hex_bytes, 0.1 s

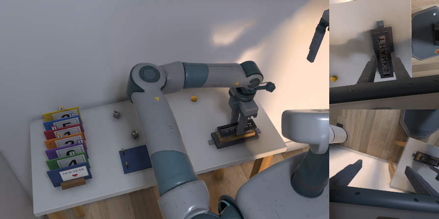R 533 771 918, 0 100 0, -90 0 -43, 128. L 250 1019 799, 0 100 0, 28 0 -96, 41. Base. Camera 1083, -1 76 66, 100 1 0

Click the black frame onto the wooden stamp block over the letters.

8008008008008008000008017FF81A800800800C24800800800
